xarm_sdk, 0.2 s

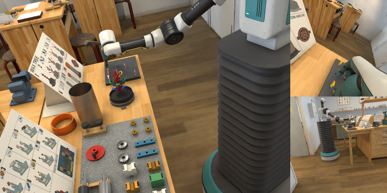R 454 -650 919, 16 -7 -98, -41 -91 0, 14, tips 15 26 124, 15 67 125, 7 44 75, -10 40 66, -21 39 59. Base. Camera 870 633 1657, -34 -72 -60, -83 53 -16
arm.set_servo_cartesian([454.1, -649.9, 918.9, -180.0, -10.0, -23.9])
arm.set_gripper_position(126)
arm.move_thumb(15.3, 26.2, 124.1)
arm.move_index(15.0, 66.8, 125.2)
arm.move_middle(6.6, 43.9, 74.7)
arm.move_ring(-9.7, 40.1, 65.8)
arm.move_little(-21.1, 38.9, 59.2)
base.move(0.0, 0.0, 0.0)

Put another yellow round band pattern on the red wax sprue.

arm.set_servo_cartesian([453.3, -650.1, 919.6, -180.0, -10.0, -23.9])
arm.set_gripper_position(124)
arm.move_thumb(15.3, 26.6, 123.9)
arm.move_index(15.7, 67.1, 125.4)
arm.move_ring(-9.7, 40.8, 66.1)
arm.move_little(-20.8, 39.1, 59.3)
base.move(0.1, 0.0, 0.0)
